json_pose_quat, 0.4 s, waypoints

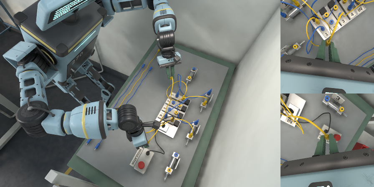R 672 -278 176, 35 0 -94, 64 -73 24, 11. L 617 104 171, 35 -25 -90, -75 -65 -11, 11. Base. Camera 765 -467 939, -27 44 -86, 87 49 -1
{"right": {"position": [0.672, -0.278, 0.176], "rotation": [0.065, 0.914, 0.363, 0.168], "gripper": 0.011}, "left": {"position": [0.617, 0.104, 0.171], "rotation": [0.039, 0.883, -0.416, 0.215], "gripper": 0.011}, "base": [0.000, 0.000, 0.000]}

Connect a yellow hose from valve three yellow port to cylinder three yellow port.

{"right": {"position": [0.725, -0.297, 0.157], "rotation": [-0.031, 0.924, 0.213, 0.317], "gripper": 0.000}, "left": {"position": [0.651, 0.041, 0.152], "rotation": [0.112, 0.879, -0.338, 0.316], "gripper": 0.000}}
